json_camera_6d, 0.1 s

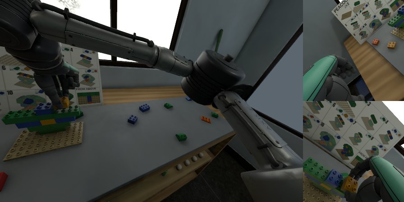R -269 -3 301, -17 83 53, -43 -54 72, 26, tips 15 24 124, 24 65 126, 7 65 125, -10 42 56, -22 42 51. L -492 71 -51, -18 84 52, 36 55 -76, 53, tips 15 -13 125, 21 -81 125, 4 -81 126, -12 -82 122, -27 -84 109. Base. Head -28 12. Camera 341, 19 -83 -52
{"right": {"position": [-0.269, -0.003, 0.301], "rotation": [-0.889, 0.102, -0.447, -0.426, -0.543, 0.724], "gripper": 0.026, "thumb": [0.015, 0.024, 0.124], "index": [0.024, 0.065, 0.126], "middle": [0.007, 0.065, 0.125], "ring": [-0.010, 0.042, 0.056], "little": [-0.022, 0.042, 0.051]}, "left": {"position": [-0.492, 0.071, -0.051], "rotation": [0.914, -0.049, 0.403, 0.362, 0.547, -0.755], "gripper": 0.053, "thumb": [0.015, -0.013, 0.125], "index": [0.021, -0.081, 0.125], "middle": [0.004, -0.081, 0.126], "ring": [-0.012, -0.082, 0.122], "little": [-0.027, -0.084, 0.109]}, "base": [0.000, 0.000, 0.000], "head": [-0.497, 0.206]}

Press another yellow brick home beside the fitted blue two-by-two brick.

{"right": {"position": [-0.269, -0.003, 0.302], "rotation": [-0.888, 0.101, -0.449, -0.427, -0.544, 0.722], "gripper": 0.011, "thumb": [0.017, 0.050, 0.117], "index": [0.022, 0.051, 0.121], "middle": [0.006, 0.054, 0.120], "ring": [-0.010, 0.043, 0.056], "little": [-0.022, 0.042, 0.051]}, "left": {"position": [-0.492, 0.071, -0.050], "rotation": [0.914, -0.050, 0.403, 0.363, 0.546, -0.755], "gripper": 0.053, "thumb": [0.015, -0.013, 0.125], "index": [0.021, -0.082, 0.126], "middle": [0.004, -0.081, 0.126], "ring": [-0.012, -0.082, 0.122], "little": [-0.027, -0.084, 0.109]}, "base": [0.000, 0.000, 0.000], "head": [-0.496, 0.206]}
